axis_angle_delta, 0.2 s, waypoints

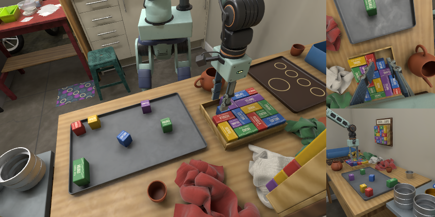R 560 218 898, 0 -1 -100, -94 -33 1, 44. Camera 982 67 1352, -65 -7 -75, -2 100 -8

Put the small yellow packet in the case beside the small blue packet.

position: 0.2 -4.9 0.8; rotation: 0.96 -0.18 -0.20 0.8
